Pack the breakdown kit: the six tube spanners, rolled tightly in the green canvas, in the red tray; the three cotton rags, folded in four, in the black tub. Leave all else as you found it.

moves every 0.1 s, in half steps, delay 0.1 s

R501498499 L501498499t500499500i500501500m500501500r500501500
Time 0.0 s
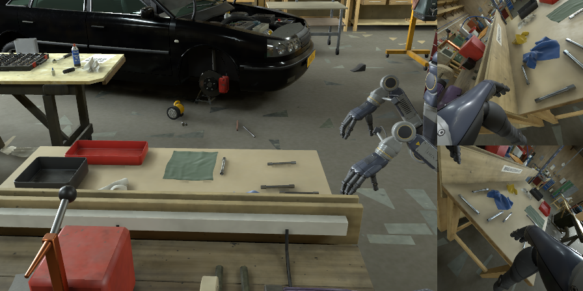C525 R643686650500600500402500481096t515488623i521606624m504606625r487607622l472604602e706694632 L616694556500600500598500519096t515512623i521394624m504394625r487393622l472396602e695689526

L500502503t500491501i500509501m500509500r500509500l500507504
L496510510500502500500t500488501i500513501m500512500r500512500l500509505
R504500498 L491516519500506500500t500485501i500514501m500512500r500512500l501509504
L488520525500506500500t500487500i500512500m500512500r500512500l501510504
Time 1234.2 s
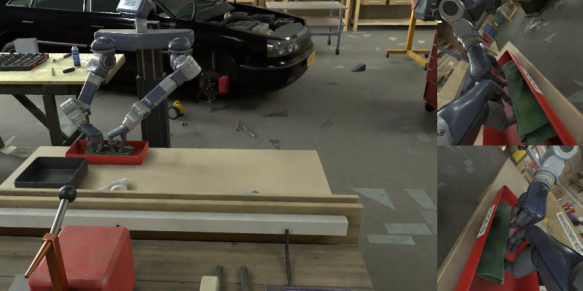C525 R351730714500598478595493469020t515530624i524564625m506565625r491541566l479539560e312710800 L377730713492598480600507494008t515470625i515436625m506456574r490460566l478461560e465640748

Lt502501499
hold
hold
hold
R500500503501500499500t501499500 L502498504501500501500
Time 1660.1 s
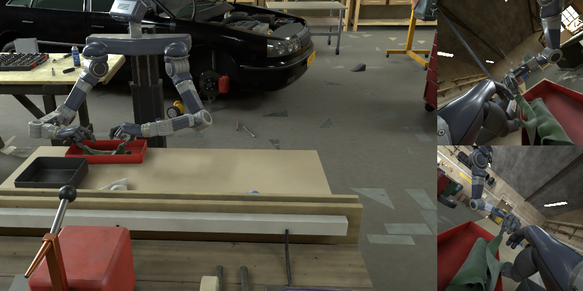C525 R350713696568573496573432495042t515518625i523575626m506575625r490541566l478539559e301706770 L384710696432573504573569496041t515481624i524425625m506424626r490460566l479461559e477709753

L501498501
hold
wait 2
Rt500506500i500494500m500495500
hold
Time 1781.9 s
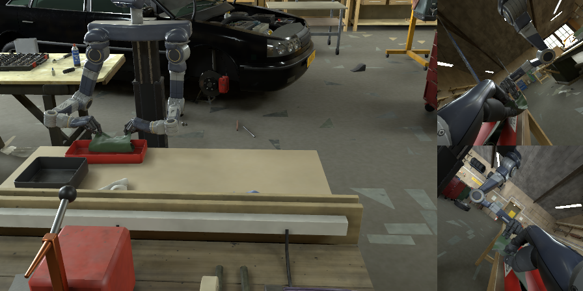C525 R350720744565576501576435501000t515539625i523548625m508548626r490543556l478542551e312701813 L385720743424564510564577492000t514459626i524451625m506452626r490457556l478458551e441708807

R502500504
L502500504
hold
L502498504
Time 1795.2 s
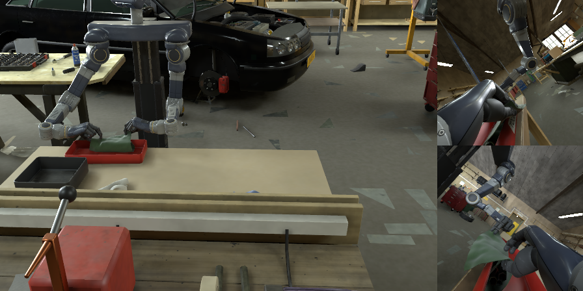C525 R352721727571570511569428511014t515530625i524558626m506560625r490540566l479539559e302694790 L385720744424564510564577492000t514459626i524451625m506452626r490457556l478458551e440708808

Rt500507500i500493500m500495500
Rt500507499i500493499m500494500
Rt500508499i500492498m500494500
Rt500507499m500494499
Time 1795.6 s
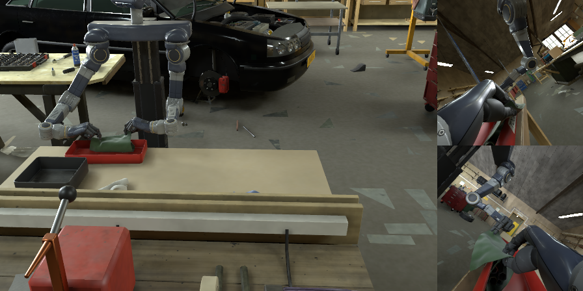C525 R352721727571570511569428511001t515536625i524550626m506553626r490540566l479539559e302694790 L385720744424564510564577492000t514459626i524451625m506452626r490457556l478458551e440708808

Rt500507500m500494500
Rt500505498i499498499m500498499
Rt501516494i497493497m499493496r500500499l500500499
Rt502526489i495488495m498488493r500500497l500500497
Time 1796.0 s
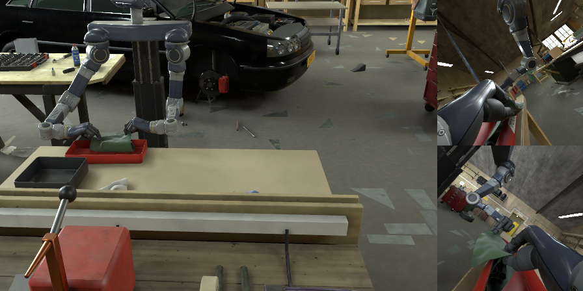C525 R352721727571570511569428511000t515536625i524549625m507551626r490540566l479539559e302694790 L385720744424564510564577492000t514459626i524451625m506452626r490457556l478458551e440708808

Rt503531487i495486494m498486493
R501500501r500500497l501500497
R500500500r500500497l501501498
R497502500i498485493l501501498
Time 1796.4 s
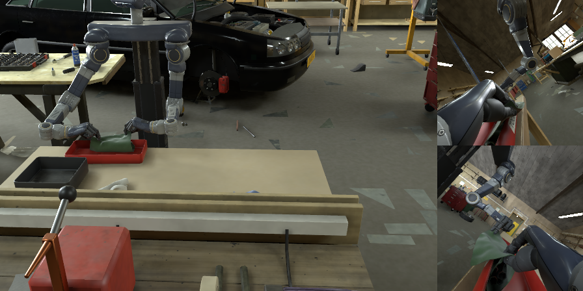C525 R352721727571570511569428511000t514538625i521549625m507549625r490540562l479539556e302694789 L385720744424564510564577492000t514459626i524451625m506452626r490457556l478458551e440708808

Rr500500497l500500498
R499502501l500500498
R499504501i497485493r500501497l500500498
R496504502l500501498
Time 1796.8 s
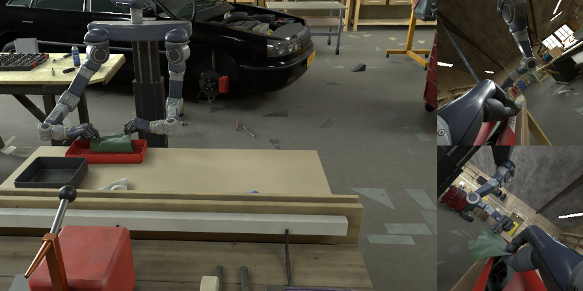C525 R351722727571570511569428511000t515538625i522549625m507549626r490540559l479540553e302694789 L385720744424564510564577492000t514459626i524451625m506452626r490457556l478458551e440708808

Rr500501498
R499502501r500501498l500501499
R499504501l500501499
R497502500r499501499
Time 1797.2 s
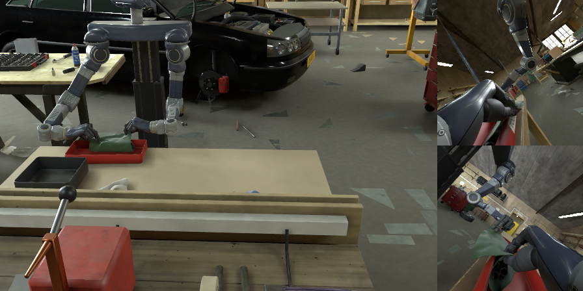C525 R350723727571570511569428511000t514538625i521549625m507549625r490541556l478541551e302693789 L385720744424564510564577492000t514459626i524451625m506452626r490457556l478458551e440708808

R497502500r499502499
R499502501
R499504501
R499504501
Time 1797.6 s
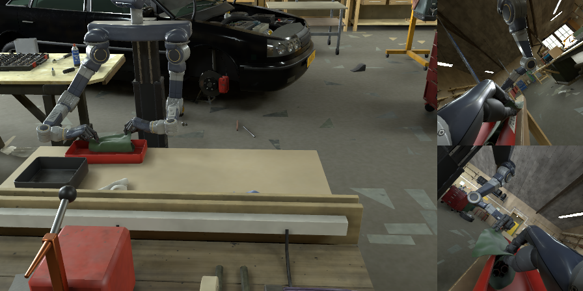C525 R349724727571570511569428511000t514538625i521549625m507549626r490543556l478542551e302693788 L385720744424564510564577492000t514459626i524451625m506452626r490457556l478458551e440708808

R497502500
hold
hold
hold
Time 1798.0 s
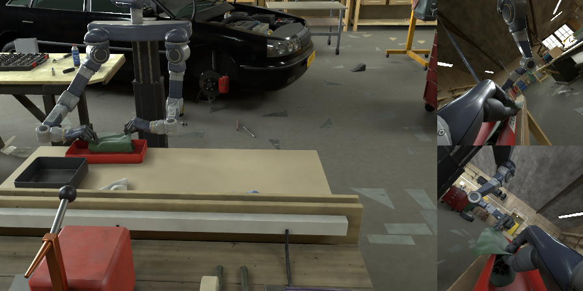C525 R349724727571570511569428511000t514538625i521549625m507549626r490543556l478542551e302693788 L385720744424564510564577492000t514459626i524451625m506452626r490457556l478458551e440708808

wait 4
Lt504470487i496513494m498511493
Lt502485494i499500500m500500497r500501502l500501501
L503498503t501510499i503484501m501481501r500501504l501502505
L503496503499500499500t502517499i504474500m500472501r500502509
Lt499527498i501476498m499477500l500501504
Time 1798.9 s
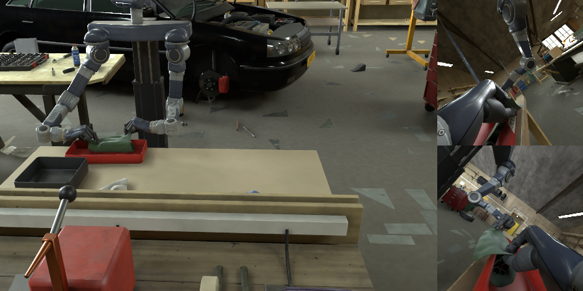C525 R349724727571570511569428511000t514538625i521549625m507549626r490543556l478542551e302693788 L385720744424564510564577492004t516461625i523442627m507442625r490458559l479460554e440708808

L503498503499498499500t500519499i500485499m499486499
Lt500509500i500495500m500495500l500500502
L503498503500500497500r500500501
L503496503i500501500l500500502
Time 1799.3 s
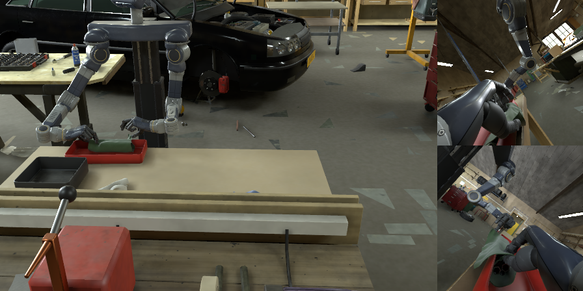C525 R349724727571570511569428511000t514538625i521549625m507549625r490543556l478542551e302693788 L386720744425565509565576492046t515484624i524422625m506423625r490459565l478460557e439708808

Lt500499500
L503498503499500499500
L503498503l501501501
hold
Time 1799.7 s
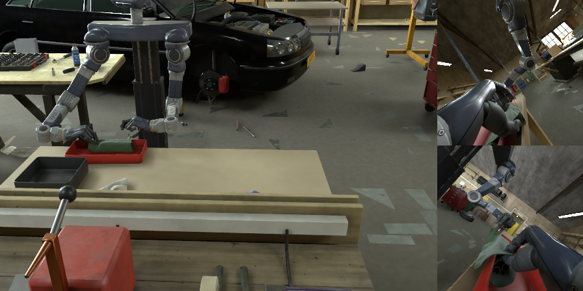C525 R349724727571570511569428511000t514538625i521549625m507549625r490543556l478542551e302693788 L386719744426566509566575491045t515483625i524423625m507423625r490459566l478460559e439708808

hold
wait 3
L501498501
hold
hold
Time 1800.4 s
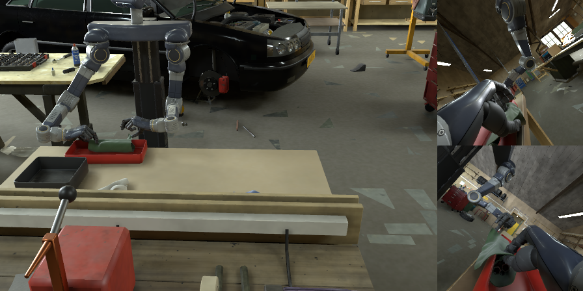C525 R349724727571570511569428511000t514538625i521549625m507549625r490543556l478542551e302693788 L386719744426566509566575491045t515483625i524423625m507423625r490459566l479461559e439708808

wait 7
L509498502500500497500
L514496502500500494500
L520494502500500492500
L524494500500500489500
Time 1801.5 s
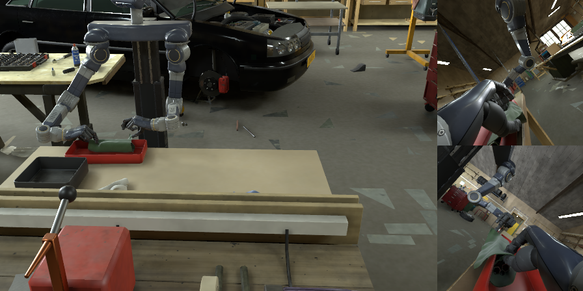C525 R349724727571570511569428511000t514538625i521549625m507549625r490543556l478542551e302693788 L388719744429569509569572491045t515483625i524423625m507423625r490459566l479461559e440708808

L525492499500500489500
L522490496498500490500
L518486492497502492500
L512486487498504493500
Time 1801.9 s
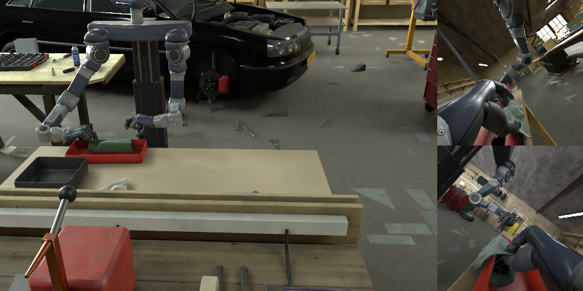C525 R349724727571570511569428511000t514538625i521549625m507549625r490543556l478542551e302693788 L393717742434575509574566490045t515483625i524423625m507423625r490459566l479461559e446708806

L509488484500506494500
L506490481500506497500e599488452
L503494479500506500500
R500500503 L502498477500506500500
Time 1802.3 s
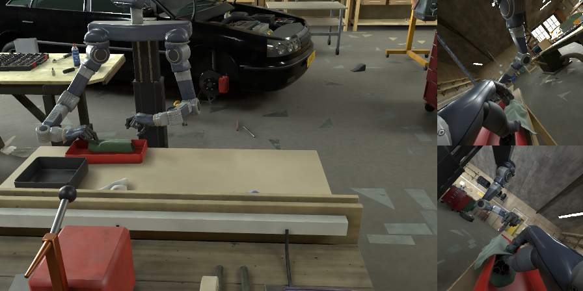C525 R349724726571570511569428511000t514538625i521549625m507549625r490543556l478542551e302693788 L395715738437577512576564486045t515483625i524423625m507423625r490459566l479461559e466707796

L500500476500506500500
L500500476499504501500
L502502477499504501500
L502504477500506500500
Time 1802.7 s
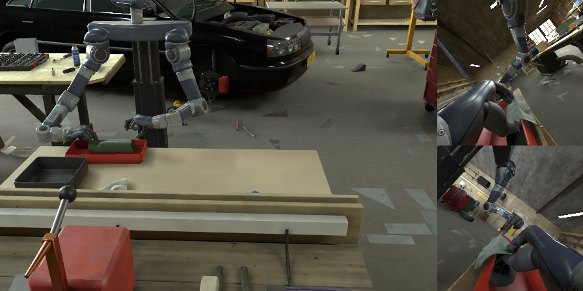C525 R349724727571570511569428511000t514538625i521549625m507549625r490543556l478542551e302693788 L395715732438577515575564483045t515483625i524423625m507423625r490459566l479461559e473704787

L501508479500506500500
L499508483
L500506489499502501500
L501504493
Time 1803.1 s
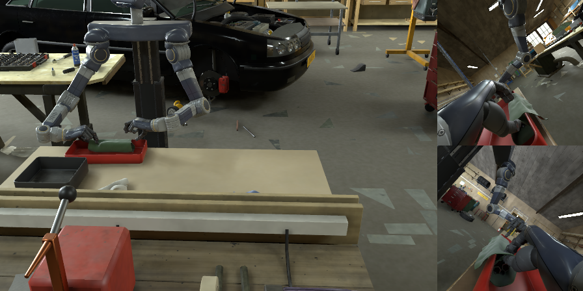C525 R349724727571570511569428511000t514538625i521549625m507549625r490543556l478542551e302693788 L394717728438577517574564480045t515483625i524423625m507423625r490459566l479461559e475701780

hold
L501500501500500500500
L500500503
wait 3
L501502501
L500506500
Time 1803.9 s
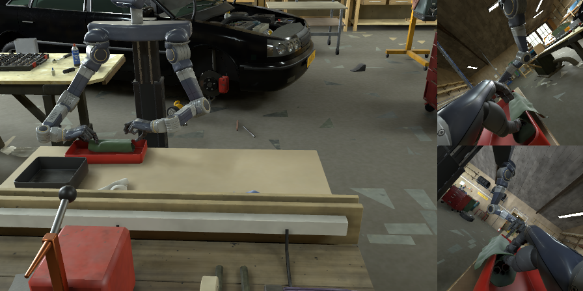C525 R349724727571570511569428511000t514538625i521549625m507549625r490543556l478542551e302693788 L394717728438577517574564480045t515483625i524423625m507423625r490459566l479461559e475701780

L500510500
L499514501
L499514501500502500500
L500512500
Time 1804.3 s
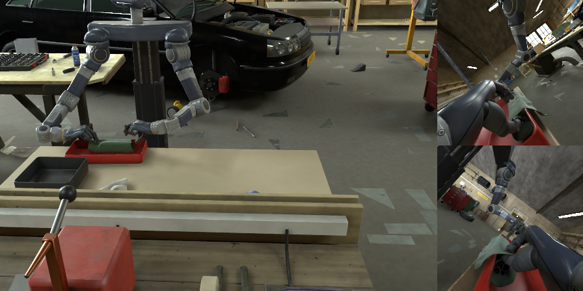C525 R349724727571570511569428511000t514538625i521549625m507549625r490543556l478542551e302693788 L394720727438577517574564480045t515483625i524423625m507423625r490459566l479461559e474701779

L499512499
L499514499
L500512500
L500510500e504496496
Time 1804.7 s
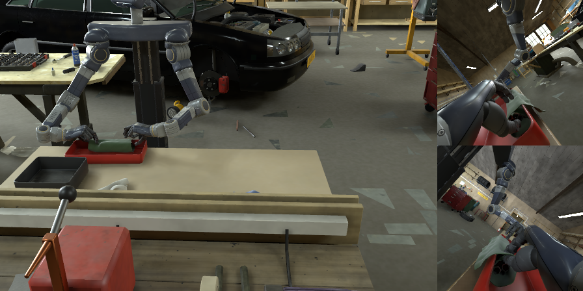C525 R349724727571570511569428511000t514538625i521549625m507549625r490543556l478542551e302693788 L394723727438577518574564480045t515483625i524423625m507423625r490459566l479461559e474701778

L499508501
L501506501
L501502501499500501500
hold
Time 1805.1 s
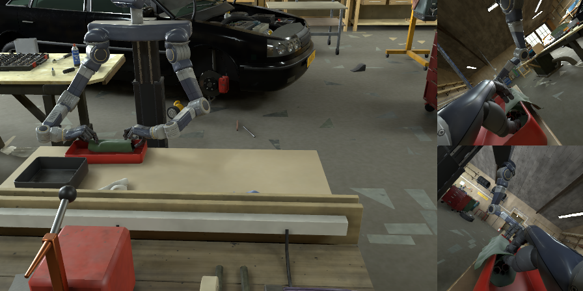C525 R349724727571570511569428511000t514538625i521549625m507549625r490543556l478542551e302693788 L393725727438577517574564480045t515483625i524423625m507423625r490459566l479461559e474701778

hold
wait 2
L497498503
L496498504
L493500505
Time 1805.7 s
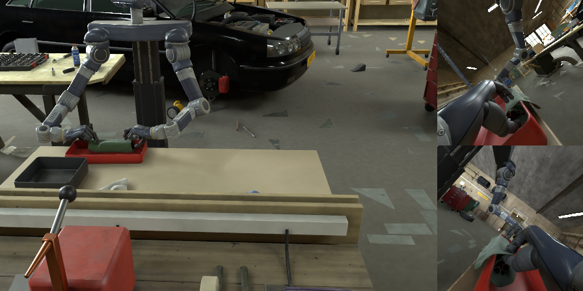C525 R349724727571570511569428511000t514538625i521549625m507549625r490543556l478542551e302693788 L393725727438577517574564479045t515483625i524423625m507423625r490459566l479461559e474701778

L493500505
L493500505
L493500505
L492500503
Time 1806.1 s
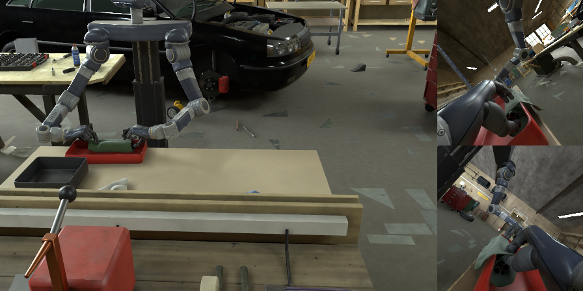C525 R349724727571570511569428511000t514538625i521549625m507549625r490543556l478542551e302693788 L391725727438577517574564479045t515483625i524423625m507423625r490459566l479461559e473701778

L492498503
L493498505
L493500505
L493500505
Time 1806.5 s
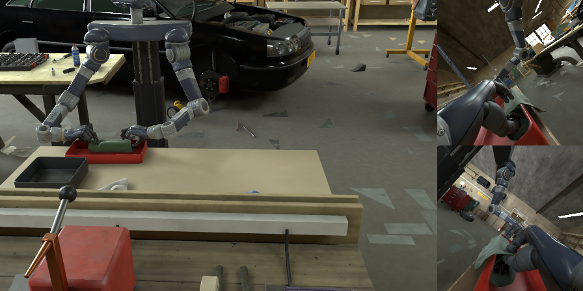C525 R349724727571570511569428511000t514538625i521549625m507549625r490543556l478542551e302693788 L389725728438577517574564479045t515483625i524423625m507423625r490459566l479461559e473701778

L492500503501500501500
L492498503
L492498503
L492498503500500503500
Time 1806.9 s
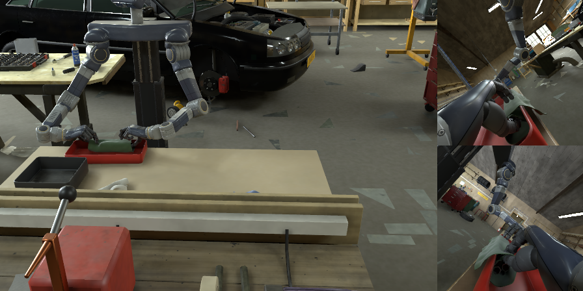C525 R349724727571570511569428511000t514538625i521549625m507549625r490543556l478542551e302693788 L387725728438576518573565480045t515483625i524423625m507423625r490459566l479461559e472701778

L493498505
L494498503500500503500
L493498502500500503500
L494496503502500504500
